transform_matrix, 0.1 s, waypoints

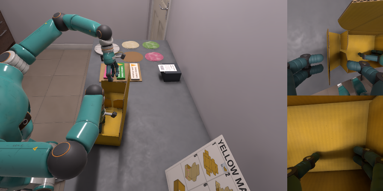R 469 -67 819, 1 -1 -100, -32 -95 0, 73, tips 0 -43 145, 12 47 146, -12 47 146. L 561 135 953, 10 -32 -94, -35 -90 27, 44, tips 0 31 129, 12 -30 130, -12 -30 130. Base. Camera 495 -587 1537, 23 68 -69, 97 -25 8
right matrix: 0.949 -0.315 0.014 0.469 -0.315 -0.949 -0.006 -0.067 0.015 0.002 -1.000 0.819; gripper: 0.073; thumb: 0.000 -0.043 0.145; index: 0.012 0.047 0.146; middle: -0.012 0.047 0.146
left matrix: 0.929 -0.355 0.100 0.561 -0.307 -0.895 -0.323 0.135 0.205 0.269 -0.941 0.953; gripper: 0.044; thumb: 0.000 0.031 0.129; index: 0.012 -0.030 0.130; middle: -0.012 -0.030 0.130
base: 0.000 0.000 0.000

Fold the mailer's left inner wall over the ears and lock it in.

right matrix: 0.950 -0.314 0.010 0.468 -0.314 -0.950 0.000 -0.067 0.009 -0.003 -1.000 0.806; thumb: 0.000 -0.045 0.145; index: 0.012 0.044 0.147; middle: -0.012 0.045 0.147
left matrix: 0.918 -0.378 0.117 0.577 -0.301 -0.859 -0.413 0.165 0.257 0.344 -0.903 0.943; middle: -0.012 -0.031 0.130
